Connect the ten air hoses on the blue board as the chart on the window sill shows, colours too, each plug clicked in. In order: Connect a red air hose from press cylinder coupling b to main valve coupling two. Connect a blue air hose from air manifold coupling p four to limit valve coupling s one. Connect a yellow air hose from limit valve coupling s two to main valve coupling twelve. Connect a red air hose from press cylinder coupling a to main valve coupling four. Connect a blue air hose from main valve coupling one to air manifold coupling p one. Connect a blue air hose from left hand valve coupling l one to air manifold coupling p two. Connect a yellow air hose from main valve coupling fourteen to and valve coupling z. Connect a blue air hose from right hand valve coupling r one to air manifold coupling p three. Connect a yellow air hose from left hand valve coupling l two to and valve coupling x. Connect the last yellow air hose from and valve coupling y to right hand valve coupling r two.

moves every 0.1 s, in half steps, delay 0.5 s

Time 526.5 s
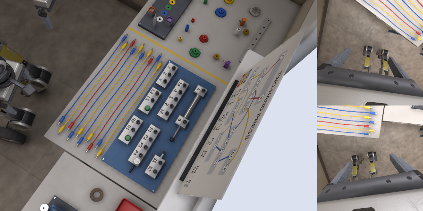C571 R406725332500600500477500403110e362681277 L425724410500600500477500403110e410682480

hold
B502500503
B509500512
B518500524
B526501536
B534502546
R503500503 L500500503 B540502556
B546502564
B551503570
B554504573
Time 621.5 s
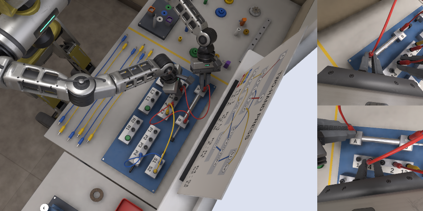C571 R542777360541591492480500402019e455715334 L566776363510576436401500485011e512718449

hold
hold
hold
R500500500501500501481
hold
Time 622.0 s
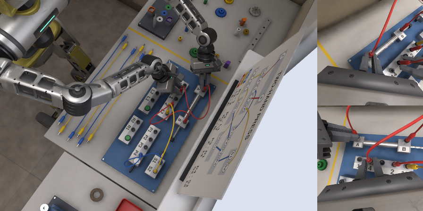C571 R542775360561578488480500402019e453712325 L566776363510576436401500485011e512718449

hold
hold
hold
hold
hold
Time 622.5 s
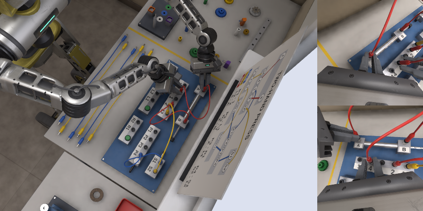C571 R542775361563577488480501402016e453712324 L566776363510576436401500485011e512718449

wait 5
R501516499499500501500
R501532499499500504500
R500546497500500508500
R497552497500500511500e502518516
R496552496e502516513
R496548496e500518508
R496530499503500506500
R496512499501500501500
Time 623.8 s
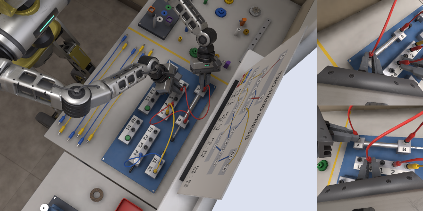C571 R542776360563577487480500402009e453713325 L566776363510576436401500485011e512718449

R497504500
R497498500500502503500
R497496500
R497496500500500500500
hold
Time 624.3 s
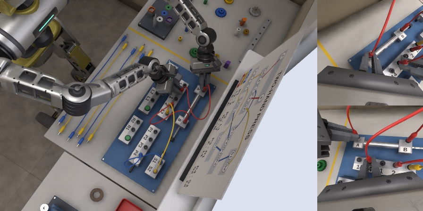C571 R542777360563577487481500402011e453713326 L566776363511576436401501485011e512718449

hold
R499500499
R500502497500500500510
R500502497500500500508
hold
hold
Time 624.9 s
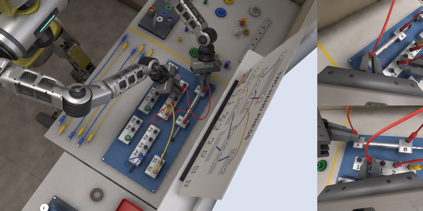C571 R542777360563576488481500402011e453713325 L566776363510576436401500485011e512718449

R501500501
R499490501
R497482503
R499486501
hold
hold
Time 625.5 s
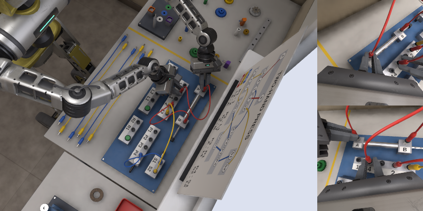C571 R542777360563576488481500402019e453713325 L566776363510576436401500485011e512718449

R500502500500500500481
hold
hold
hold
hold
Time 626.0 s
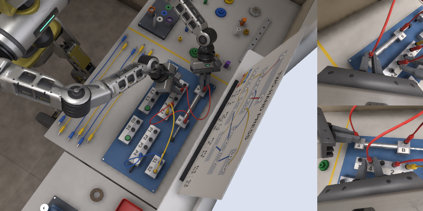C571 R542774360563576488481500402019e453712324 L566776363510576436401500485011e512718449

hold
R500516500500500503500
R500530497500500506500
R500546497500500508500
R498558496500500511500
R496560496
R496550496502502513500
R496528499503502508500e503506506
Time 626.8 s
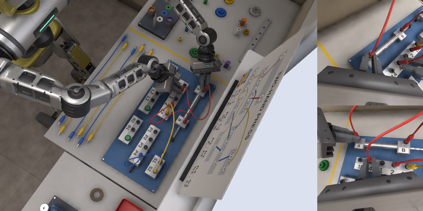C571 R542774360564576488481500402011e453712324 L566776363510576436401500485011e512718449

R497510500502502504500e499496499
R497500500500502503500e499494499
R497494500e499494499
R497494500501500501500e500494497
hold
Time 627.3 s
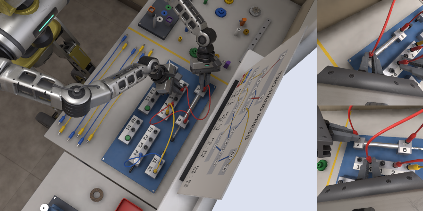C571 R542776360563576488481500402011e453714325 L566776363511576436401501485011e512718449

hold
hold
R499498499
R500502497500500500510
R500502497500502500508
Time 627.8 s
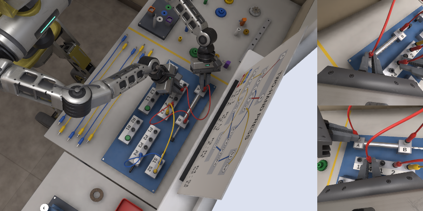C571 R542776360563577488481501402011e453712325 L566776363510576436401500485011e512719449

hold
hold
hold
R500492500
R499486501
R499490501
